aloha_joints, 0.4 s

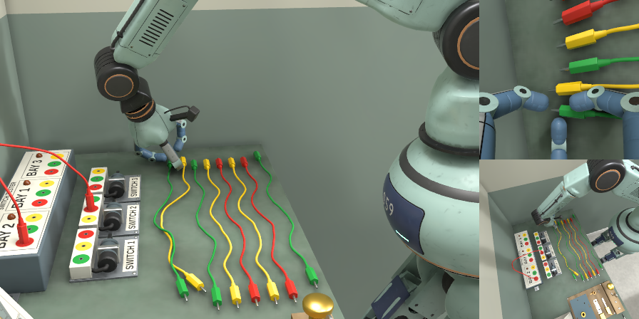R joints 19 52 83 -32 57 -43, 432 -284 11, -37 -38 -85, 58 61 -53, 26, tips 0 -21 132, 18 10 132, -18 10 133. Torso joints 273. Base. Camera 455 749 483, -14 -90 -42, -99 15 0
[0.326, 0.907, 1.446, -0.551, 0.993, -0.751, 0.18, 0.000, -0.021, 0.132, 0.018, 0.010, 0.132, -0.018, 0.010, 0.133, 0.273, 0.000, 0.000, 0.000]

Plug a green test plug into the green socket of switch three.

[0.298, 0.869, 1.536, -0.676, 0.868, -0.825, 0.08, 0.000, -0.015, 0.130, 0.010, 0.006, 0.128, -0.010, 0.006, 0.128, 0.273, 0.000, 0.000, 0.000]
